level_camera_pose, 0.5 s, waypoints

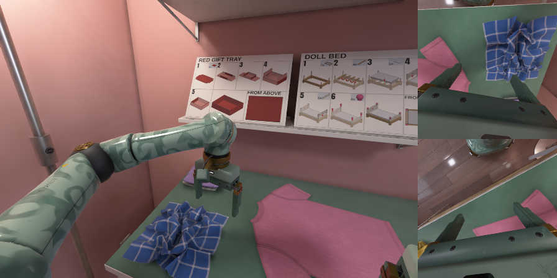R 306 335 123, 0 100 0, -81 0 58, 110. L 19 331 391, 0 100 0, -81 0 58, 110. Base. Head 35 20. Camera 504, 0 35 94, 100 0 0
R577584281500600500419500558110 L505583348500600500419500558110 B500500500 E500500

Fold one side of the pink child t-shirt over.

R576584281 B510471520 E499501
